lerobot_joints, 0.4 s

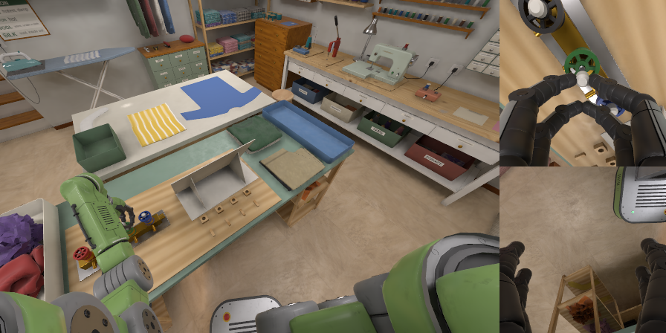R joints 85 -50 86 73 125 141 -50, 105 -496 186, 0 0 -100, 0 100 0, 126, tips 18 -74 147, 18 74 147, -18 74 147, -18 -74 147. L joints 34 4 40 66 125 141 -92, 458 454 146, 0 0 -100, 100 -6 0, 11, tips 18 13 146, 18 -14 146, -18 -5 146, -18 6 145. Torso joints 827. Base. Camera 109 -8 850, 64 -7 -76, -10 -99 0
{"right_j1.pos": 85.3, "right_j2.pos": -49.9, "right_j3.pos": 86.2, "right_j4.pos": 73.0, "right_j5.pos": 125.5, "right_j6.pos": 140.7, "right_j7.pos": -49.8, "right_grip.pos": 100, "right_thumb_x.pos": 18.4, "right_thumb_y.pos": -73.8, "right_thumb_z.pos": 146.7, "right_index_x.pos": 18.4, "right_index_y.pos": 73.7, "right_index_z.pos": 146.7, "right_middle_x.pos": -18.4, "right_middle_y.pos": 73.7, "right_middle_z.pos": 146.7, "right_ring_x.pos": -18.4, "right_ring_y.pos": -73.7, "right_ring_z.pos": 146.7, "left_j1.pos": 34.1, "left_j2.pos": 4.4, "left_j3.pos": 39.6, "left_j4.pos": 65.5, "left_j5.pos": 125.2, "left_j6.pos": 140.9, "left_j7.pos": -92.4, "left_grip.pos": 8, "left_thumb_x.pos": 18.2, "left_thumb_y.pos": 12.7, "left_thumb_z.pos": 146.1, "left_index_x.pos": 18.4, "left_index_y.pos": -14.0, "left_index_z.pos": 146.0, "left_middle_x.pos": -18.4, "left_middle_y.pos": -5.3, "left_middle_z.pos": 145.5, "left_ring_x.pos": -18.4, "left_ring_y.pos": 5.8, "left_ring_z.pos": 145.3, "t1.pos": 827.2, "forward.pos": 0.0, "left.pos": 0.0, "turn_left.pos": 0.0}

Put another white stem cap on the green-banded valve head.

{"right_j1.pos": 85.4, "right_j2.pos": -49.9, "right_j3.pos": 86.2, "right_j4.pos": 72.9, "right_j5.pos": 125.5, "right_j6.pos": 140.7, "right_j7.pos": -49.9, "right_grip.pos": 100, "right_thumb_x.pos": 18.4, "right_thumb_y.pos": -73.8, "right_thumb_z.pos": 146.7, "right_index_x.pos": 18.4, "right_index_y.pos": 73.6, "right_index_z.pos": 146.7, "right_middle_x.pos": -18.4, "right_middle_y.pos": 73.6, "right_middle_z.pos": 146.7, "right_ring_x.pos": -18.4, "right_ring_y.pos": -73.6, "right_ring_z.pos": 146.7, "left_j1.pos": 34.6, "left_j2.pos": 5.5, "left_j3.pos": 36.5, "left_j4.pos": 65.6, "left_j5.pos": 127.9, "left_j6.pos": 137.1, "left_j7.pos": -90.1, "left_grip.pos": 0, "left_thumb_x.pos": 18.2, "left_thumb_y.pos": -0.3, "left_thumb_z.pos": 140.1, "left_index_x.pos": 18.4, "left_index_y.pos": 4.4, "left_index_z.pos": 138.1, "left_middle_x.pos": -18.4, "left_middle_y.pos": 12.1, "left_middle_z.pos": 136.6, "left_ring_x.pos": -18.4, "left_ring_y.pos": -10.9, "left_ring_z.pos": 136.5, "t1.pos": 827.2, "forward.pos": -0.1, "left.pos": -0.1, "turn_left.pos": 0.0}
